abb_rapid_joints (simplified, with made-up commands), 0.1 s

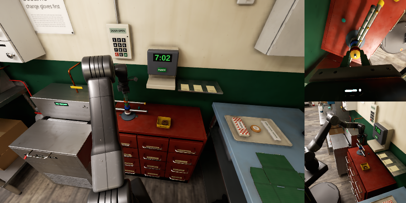R joints 18 57 50 0 73 -101, 672 -273 182, 0 0 -100, -99 12 0, 29. Torso joints 482. Base. Camera -93 -46 756, 68 -40 -62, -51 -86 0
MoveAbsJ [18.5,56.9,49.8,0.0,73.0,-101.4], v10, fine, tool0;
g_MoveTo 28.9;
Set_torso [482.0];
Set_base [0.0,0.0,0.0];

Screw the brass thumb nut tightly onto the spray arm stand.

MoveAbsJ [18.4,56.9,49.9,0.0,73.0,-89.0], v10, fine, tool0;
g_MoveTo 0.3;
Set_base [-0.2,0.1,0.0];
